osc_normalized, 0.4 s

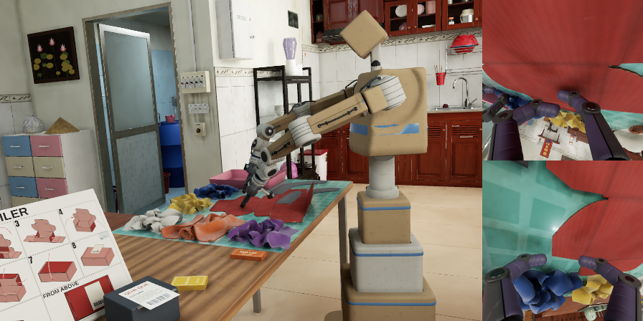R 592 -181 819, 37 16 -91, -3 99 16, 45, tips 0 -31 130, 0 31 131. L 570 9 816, 53 -40 -75, 26 92 -31, 0, tips 0 -1 145, 0 -12 108. Base. Camera 283 1731 1287, 16 -97 -16, -99 -15 -7

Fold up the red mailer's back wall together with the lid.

[0.001, -0.001, -0.004, 0.000, 0.000, 0.000, 0.29, 0.000, 0.000, 0.000, 0.000, 0.000, 0.000, -0.001, 0.001, 0.005, 0.000, 0.000, 0.000, 1.00, 0.000, 0.002, 0.006, 0.000, 0.000, 0.000, 0.000, 0.000, 0.000]
